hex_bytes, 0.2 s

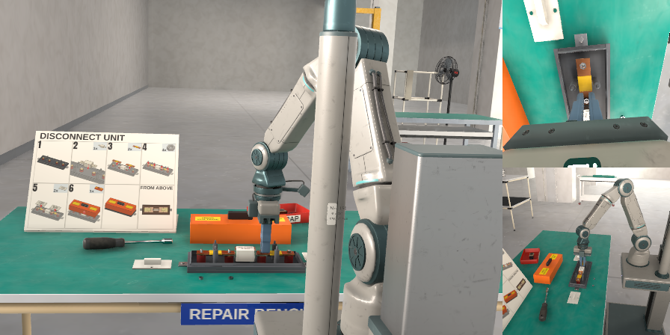R 51 440 1309, 0 100 -1, 9 -1 -100, 9. Base. Camera 1339, 1 18 98, 100 -4 0

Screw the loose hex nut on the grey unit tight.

7FA82680180C7F6D4FFFC800800800
